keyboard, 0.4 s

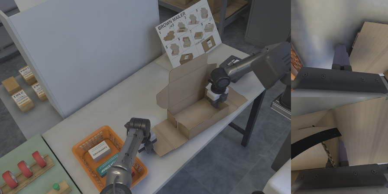R 239 945 812, -5 100 -2, 83 5 55, 3. L -107 947 582, 6 100 4, 83 -7 55, 0. Base. Camera 1743, -9 72 69, 99 12 0

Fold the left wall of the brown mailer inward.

R> x2 L> d6 f1 w4
